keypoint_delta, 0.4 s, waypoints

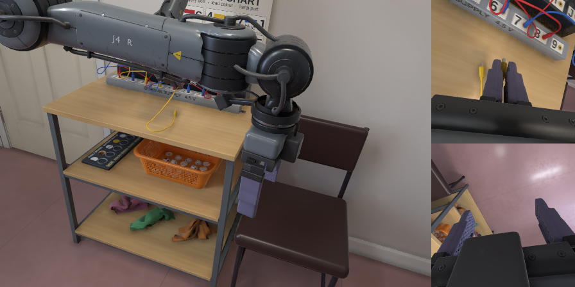R 102 331 407, 0 100 0, -45 0 -89, 94. L -98 438 1106, 29 77 57, 96 -27 -12, 10. Base. Camera 564, 5 52 85, 100 -9 0

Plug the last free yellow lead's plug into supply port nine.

R500500500 L561441551487530459509531438 B500500500
